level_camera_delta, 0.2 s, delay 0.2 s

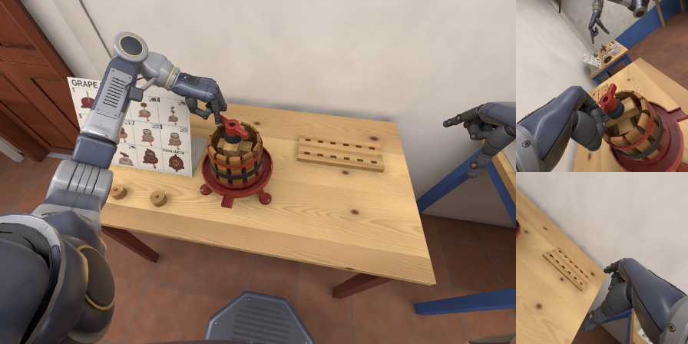R 407 340 301, -1 98 17, -4 -17 98, 72, tips 16 -12 123, 16 105 124, 6 44 74, -10 40 66, -21 39 59. L -113 422 467, 29 96 -3, -95 29 7, 0, tips 21 -44 80, 17 -47 124, 6 -43 75, -10 -40 66, -22 -38 60. Base. Head 10 55. Camera 692, 0 82 57, 100 0 0

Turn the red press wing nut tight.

R500500500500500500501t500500500i500502499m500500500r500499499l500500500 L546500523501500500500t501499500i500502499m500500500r500500499l500500500 B500500500
